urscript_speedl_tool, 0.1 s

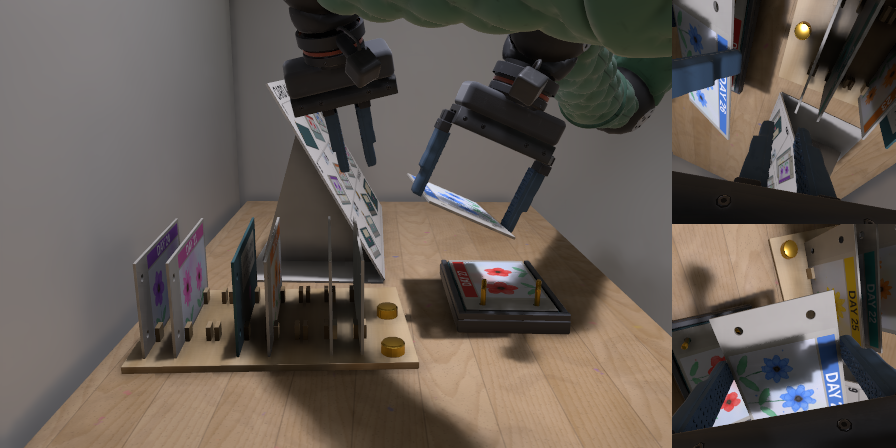R 142 154 648, -40 92 -1, -92 -40 0, 99. L 22 106 681, 19 92 34, -98 22 -4, 20. Base. Camera 1092, 0 26 96, 100 1 0

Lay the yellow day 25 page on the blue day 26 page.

speedl(in_tool([-0.023, -0.097, 0.026, 0.61, 0.04, 0.11]), a=5) # right
rq_move(58) # right
speedl(in_tool([0.040, 0.019, 0.052, -0.49, 0.05, 0.25]), a=5) # left
rq_move(209) # left
set_base([0.000, 0.000, 0.00])
